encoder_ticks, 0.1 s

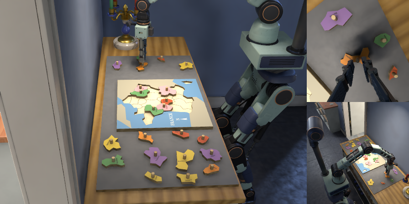R joints 10 50 -2 83 2 47 5, 596 -113 870, 0 0 -100, -30 -95 0, 25. Torso joints 385. Base. Camera 692 1477 1650, -8 -83 -55, -100 8 3
2163,2620,2027,2992,2073,2582,2102,25,385,0,0,2048

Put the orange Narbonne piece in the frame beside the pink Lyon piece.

2162,2631,2027,2993,2073,2570,2103,25,385,0,0,2048
